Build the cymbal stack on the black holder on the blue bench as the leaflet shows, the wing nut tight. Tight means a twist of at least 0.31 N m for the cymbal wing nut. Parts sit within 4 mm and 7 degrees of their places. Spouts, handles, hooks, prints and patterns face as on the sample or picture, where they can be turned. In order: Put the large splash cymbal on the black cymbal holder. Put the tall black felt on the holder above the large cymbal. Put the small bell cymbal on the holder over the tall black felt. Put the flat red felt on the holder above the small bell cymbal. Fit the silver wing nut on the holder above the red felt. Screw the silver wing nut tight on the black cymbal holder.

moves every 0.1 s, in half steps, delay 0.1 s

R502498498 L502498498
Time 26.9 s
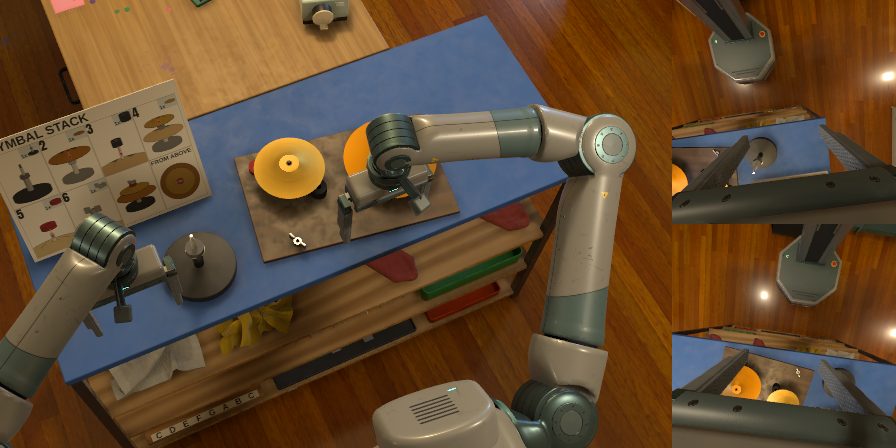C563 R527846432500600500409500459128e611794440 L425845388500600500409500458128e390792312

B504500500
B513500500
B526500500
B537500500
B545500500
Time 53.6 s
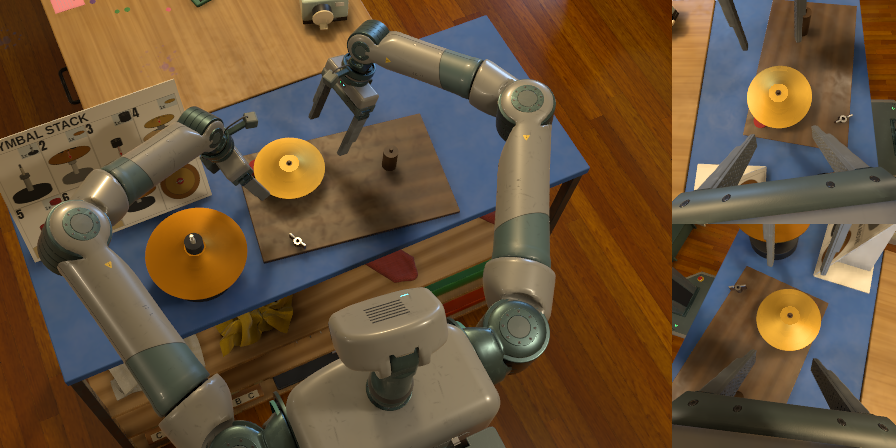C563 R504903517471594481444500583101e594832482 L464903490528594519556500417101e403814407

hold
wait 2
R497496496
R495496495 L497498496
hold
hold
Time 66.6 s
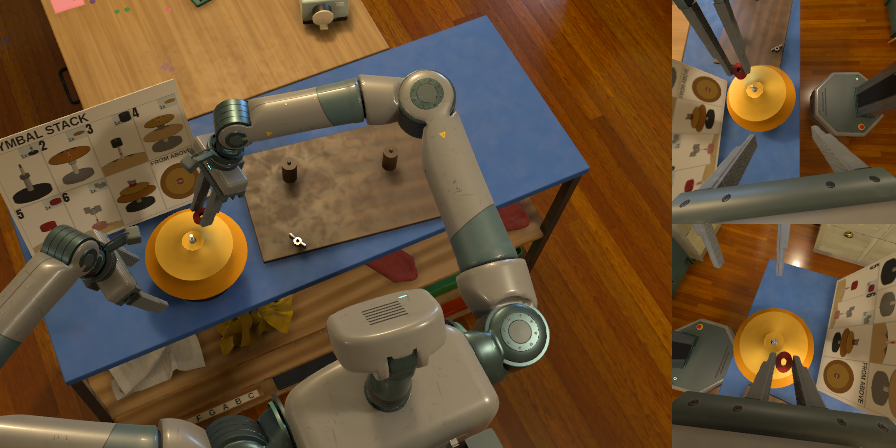C563 R439885453469593480445500584029e544815475 L420881417528594520556501417100e367810327

R487504461
R496504482500498502500
hold
hold
R502498498
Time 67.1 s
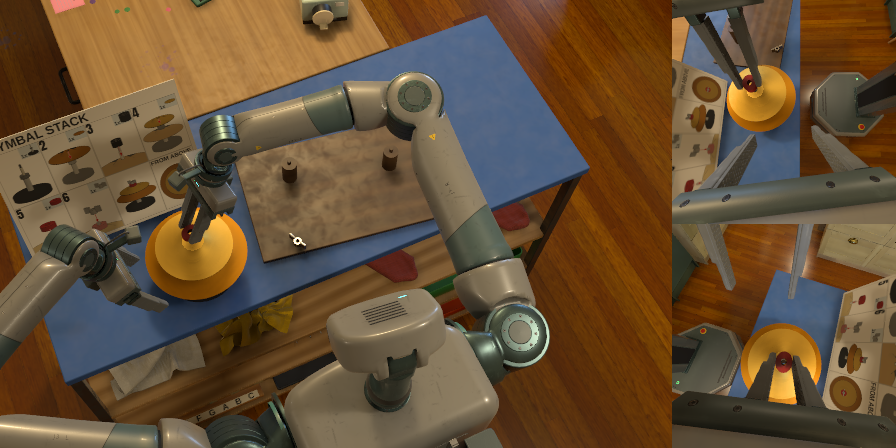C563 R436885447469593479444500583029e542815474 L420881418528594520556500417100e367810327

hold
R502500498
R502506500
R502514500
R504522499
R504528499e494516501
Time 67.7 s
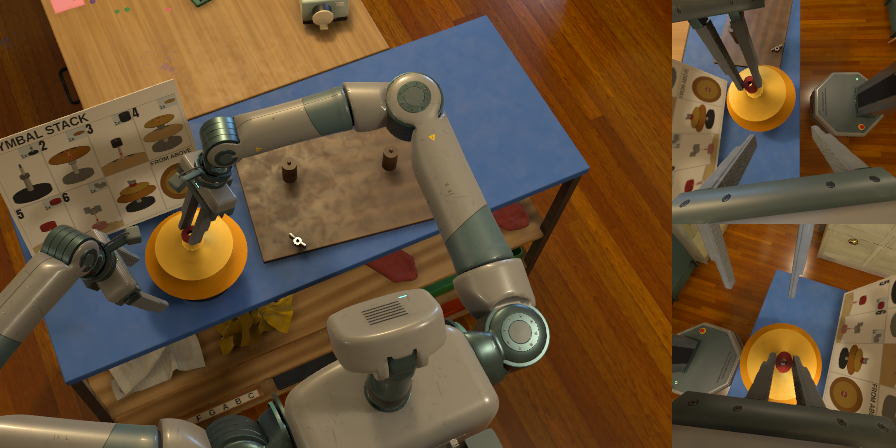C563 R436887447469593479444500583029e541816474 L420881417528594520556501417100e367810327

R504530497e492512499
R502528500e496514501
R502520498
hold
hold
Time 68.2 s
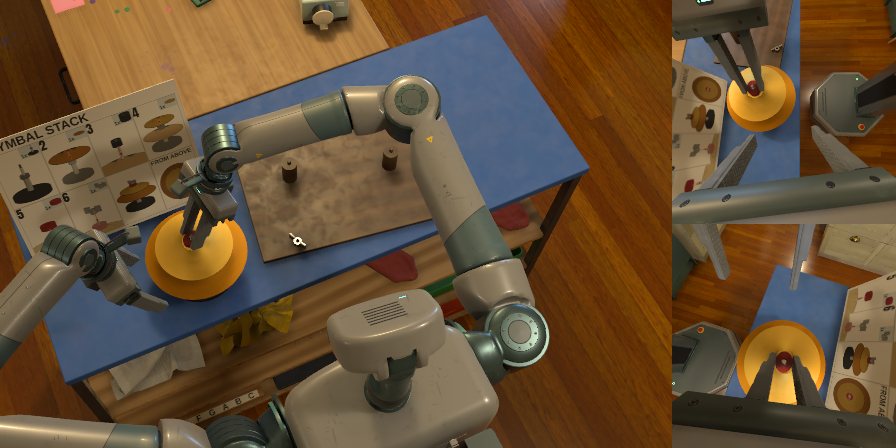C563 R436893447469593479444500583029e541818474 L420881417528594520556501417100e367810327

hold
R504500497500500500529
hold
hold
hold
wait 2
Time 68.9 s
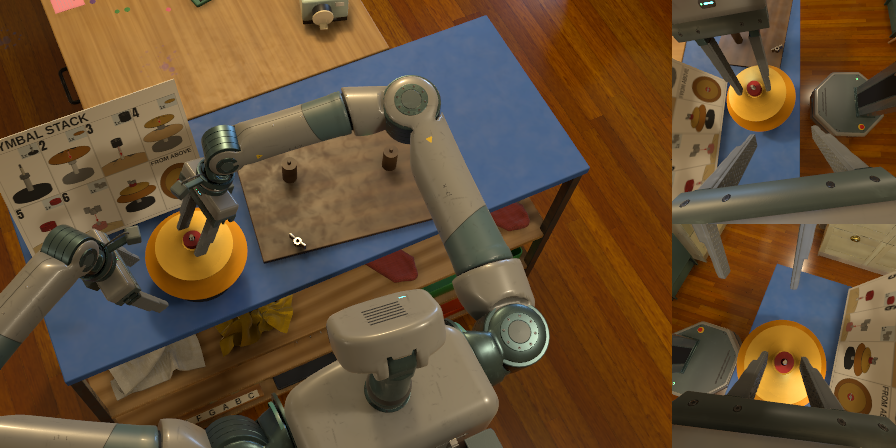C563 R436893446469593479444500583058e541818474 L420881417528594520556501417100e367810327

R504482501 L496498486
R513468506500500500510 L488498471
R536454513504498497500 L475498445
R565454520505496493500 L462496424
R596480528510492487500 L454496407
R617514531514488482500 L453498403
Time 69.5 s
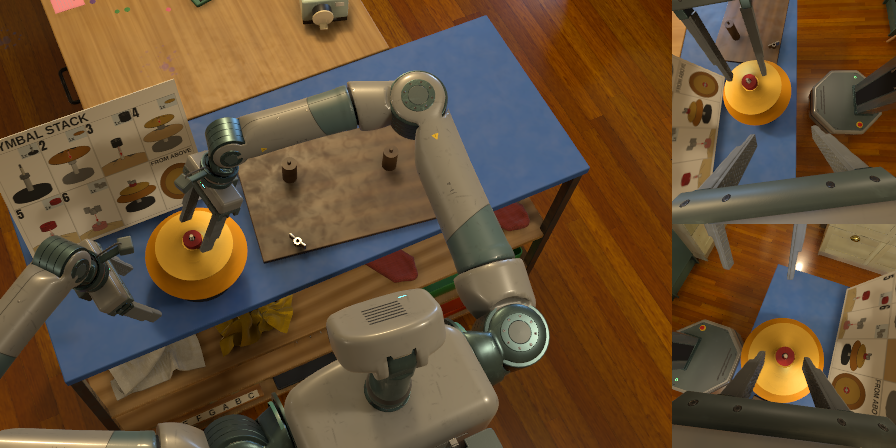C563 R442887449471594480443499582068e547814476 L416881409528594520556501417100e366817314

R630544535517484480500 L461498416498500500500
R634558537519482477500e560494514 L470498437
R636560537519482475500e556492511 L483498462
R636560537519482475500e552494509
R631558533519484475500e549494508
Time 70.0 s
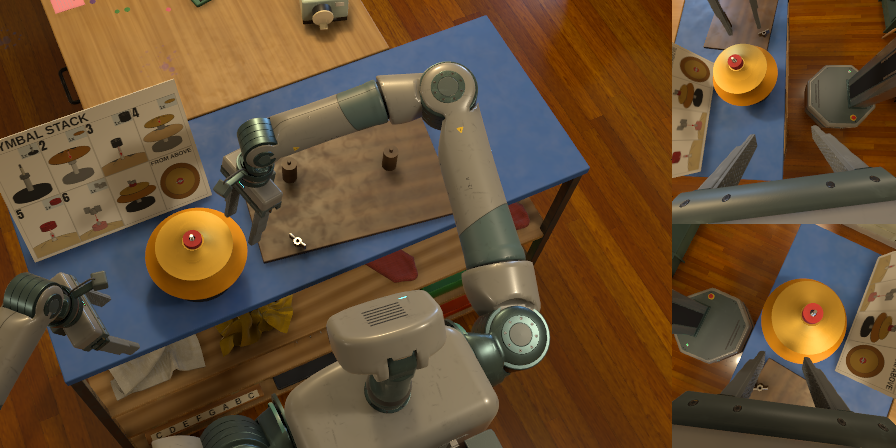C563 R467895455486598489434499575068e560812478 L409881396529594520556500417100e367826301

R623554532519484477500
R602544525516488482500
R577532518512490486500
R548518510
R525508505
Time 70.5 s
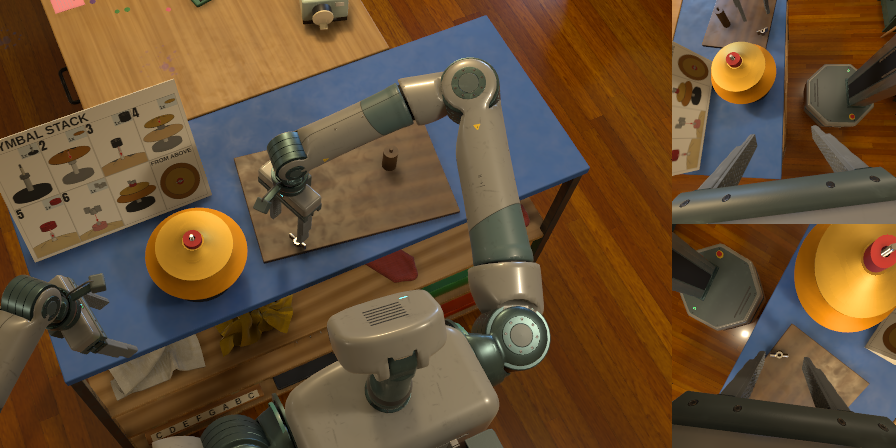C563 R487905461498600499428499569068e568812479 L408881395528594519556500417100e367826301

hold
hold
hold
R502514500500498500500
R502532500500496500500
R502556500500492500500
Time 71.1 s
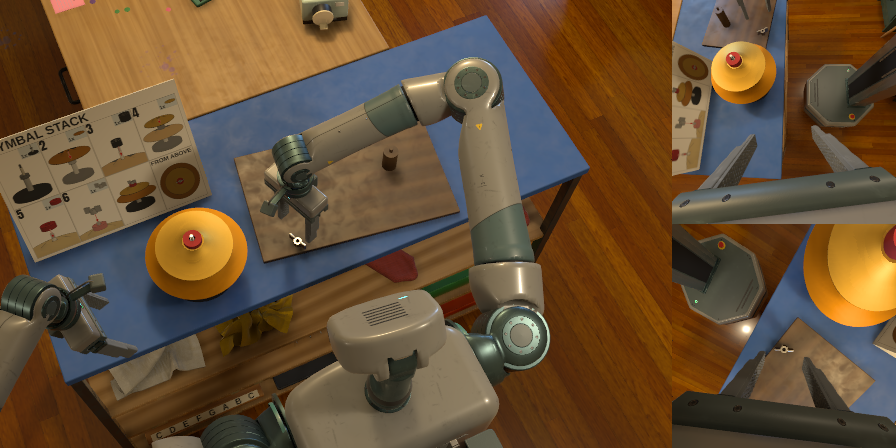C563 R489906461500600500427500568068e567813480 L408881395528594519556500417100e367826301

R502572498500490500500
R502576498
R504572497e483546506
R502552500e486530504
R504534499
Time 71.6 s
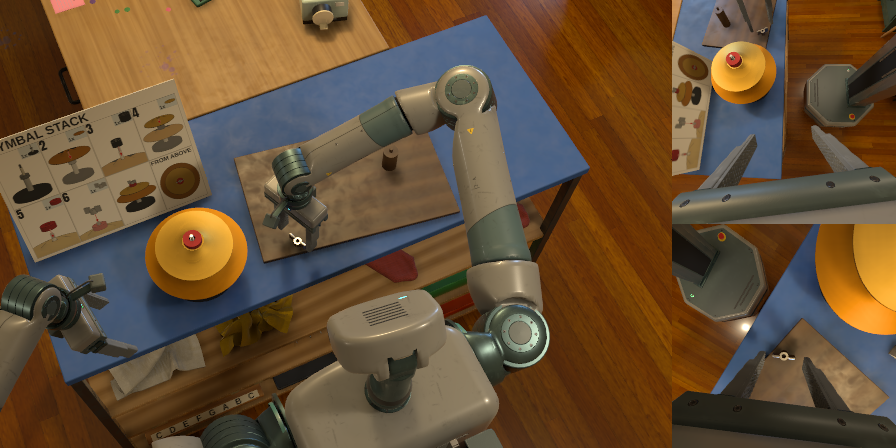C563 R489920461500600500424500565068e565821481 L408881396528594519556500417100e367826301

hold
R502508498
R502502498
R502500498500500500471
hold
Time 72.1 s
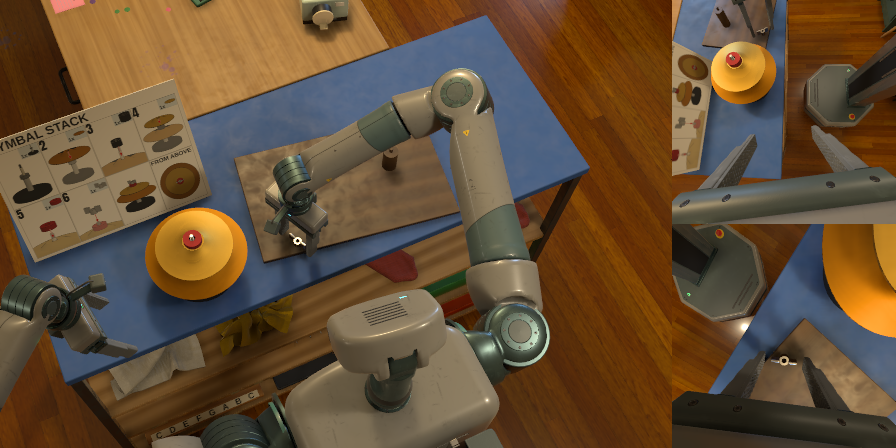C563 R489923461500600500424500565068e564822481 L408881395528594519556500417100e367826301

hold
hold
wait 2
R502482500500498500490
R502462500500496500500
R500430500500486500500
